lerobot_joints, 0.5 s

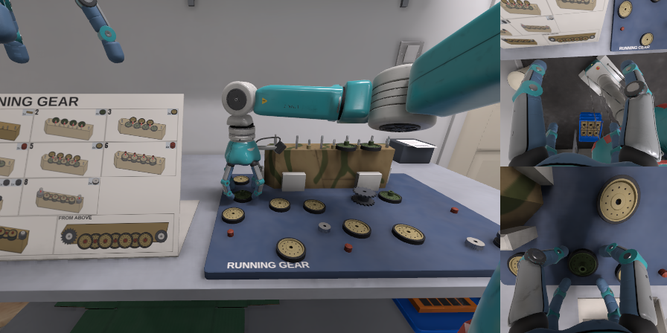R joints 45 55 -42 88 -112 92 120, 492 -362 841, 0 0 -100, -5 100 0, 62, tips 0 -38 123, 38 0 123, 0 38 123, -38 0 123. L joints 110 19 -71 75 -73 97 -10, 416 -52 1112, 0 0 -100, 0 -100 0, 126, tips 0 73 123, 73 0 123, 0 -73 123, -73 0 123. Torso joints 445. Base. Head -43 21. Camera 145 -63 1077, 68 -64 -36, -68 -73 0
{"right_j1.pos": 45.3, "right_j2.pos": 54.8, "right_j3.pos": -42.3, "right_j4.pos": 87.8, "right_j5.pos": -111.5, "right_j6.pos": 92.3, "right_j7.pos": 120.3, "right_grip.pos": 49, "right_thumb_x.pos": 0.0, "right_thumb_y.pos": -37.8, "right_thumb_z.pos": 122.9, "right_index_x.pos": 37.9, "right_index_y.pos": 0.0, "right_index_z.pos": 123.1, "right_middle_x.pos": 0.0, "right_middle_y.pos": 37.7, "right_middle_z.pos": 123.2, "right_ring_x.pos": -37.8, "right_ring_y.pos": 0.0, "right_ring_z.pos": 123.2, "left_j1.pos": 109.6, "left_j2.pos": 19.1, "left_j3.pos": -70.5, "left_j4.pos": 74.8, "left_j5.pos": -73.1, "left_j6.pos": 96.5, "left_j7.pos": -9.9, "left_grip.pos": 100, "left_thumb_x.pos": 0.0, "left_thumb_y.pos": 72.7, "left_thumb_z.pos": 123.1, "left_index_x.pos": 72.8, "left_index_y.pos": 0.0, "left_index_z.pos": 123.1, "left_middle_x.pos": 0.0, "left_middle_y.pos": -72.8, "left_middle_z.pos": 123.1, "left_ring_x.pos": -72.8, "left_ring_y.pos": 0.0, "left_ring_z.pos": 123.1, "t1.pos": 445.1, "forward.pos": 0.0, "left.pos": 0.0, "turn_left.pos": 0.0, "pan.pos": -42.9, "tilt.pos": 21.0}

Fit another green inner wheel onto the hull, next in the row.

{"right_j1.pos": 44.6, "right_j2.pos": 54.2, "right_j3.pos": -42.8, "right_j4.pos": 86.8, "right_j5.pos": -112.4, "right_j6.pos": 91.0, "right_j7.pos": 119.9, "right_grip.pos": 49, "right_thumb_x.pos": 0.0, "right_thumb_y.pos": -38.0, "right_thumb_z.pos": 122.9, "right_index_x.pos": 38.2, "right_index_y.pos": 0.0, "right_index_z.pos": 123.1, "right_middle_x.pos": 0.0, "right_middle_y.pos": 37.9, "right_middle_z.pos": 123.2, "right_ring_x.pos": -37.4, "right_ring_y.pos": 0.0, "right_ring_z.pos": 123.1, "left_j1.pos": 109.6, "left_j2.pos": 19.1, "left_j3.pos": -70.5, "left_j4.pos": 74.8, "left_j5.pos": -73.1, "left_j6.pos": 96.5, "left_j7.pos": -9.9, "left_grip.pos": 100, "left_thumb_x.pos": 0.0, "left_thumb_y.pos": 72.7, "left_thumb_z.pos": 123.1, "left_index_x.pos": 72.8, "left_index_y.pos": 0.0, "left_index_z.pos": 123.1, "left_middle_x.pos": 0.0, "left_middle_y.pos": -72.8, "left_middle_z.pos": 123.1, "left_ring_x.pos": -72.8, "left_ring_y.pos": 0.0, "left_ring_z.pos": 123.1, "t1.pos": 445.1, "forward.pos": -0.1, "left.pos": 0.0, "turn_left.pos": 0.0, "pan.pos": -42.9, "tilt.pos": 21.0}
